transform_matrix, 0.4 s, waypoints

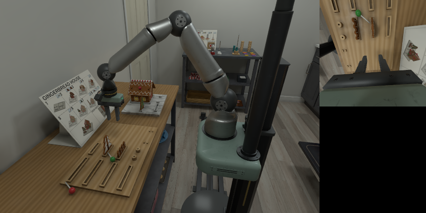R 540 100 145, 0 0 -100, 100 1 0, 34. Base. Camera 141 827 620, 20 -86 -47, -98 -22 -2
matrix: -0.005 1.000 0.003 0.540 1.000 0.005 -0.002 0.100 -0.002 0.003 -1.000 0.145; gripper: 0.034
base: 0.000 0.000 0.000

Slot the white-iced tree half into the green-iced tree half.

matrix: -0.003 1.000 0.007 0.546 1.000 0.003 0.002 0.166 0.002 0.007 -1.000 0.127
